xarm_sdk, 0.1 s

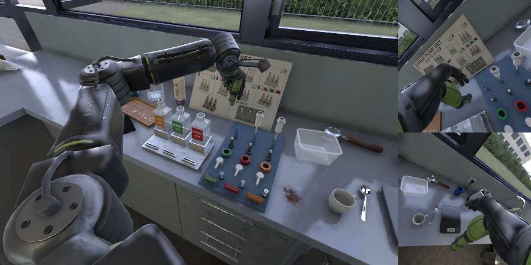R 585 -108 372, 0 0 -100, 100 0 0, 96, tips 15 -12 123, 21 106 124, 4 106 125, -13 107 122, -28 104 102. L 571 425 217, 0 1 -100, -94 -35 -1, 28, tips 14 -25 124, 24 -68 125, 6 -68 125, -10 -40 66, -21 -39 59. Base. Head 48 41. Camera 81 65 578, 50 56 -66, 74 -67 0
right.set_servo_cartesian([585.1, -107.7, 371.5, -179.8, 0.1, 90.0])
right.set_gripper_position(850)
right.move_thumb(15.0, -12.0, 123.1)
right.move_index(21.1, 105.6, 124.2)
right.move_middle(4.0, 106.3, 125.3)
right.move_ring(-12.5, 106.7, 121.6)
right.move_little(-28.1, 104.3, 102.2)
left.set_servo_cartesian([571.0, 425.4, 216.7, -179.7, 0.3, -69.5])
left.set_gripper_position(247)
left.move_thumb(14.5, -25.2, 124.0)
left.move_index(23.7, -68.1, 125.4)
left.move_middle(6.1, -68.2, 125.2)
left.move_ring(-9.8, -39.9, 66.1)
left.move_little(-20.9, -39.4, 59.4)
base.move(0.0, 0.0, 0.0)
head.move(48.1, 40.8)

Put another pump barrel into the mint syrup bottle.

right.set_servo_cartesian([584.8, -107.8, 371.6, -179.9, 0.0, 90.0])
left.set_servo_cartesian([603.2, 382.8, 216.1, -179.5, 0.3, -69.5])
left.set_gripper_position(249)
left.move_thumb(14.6, -25.0, 124.1)
left.move_index(23.7, -68.2, 125.4)
left.move_middle(6.1, -68.3, 125.1)
left.move_little(-20.7, -39.4, 59.6)
base.move(0.0, 0.1, 0.0)
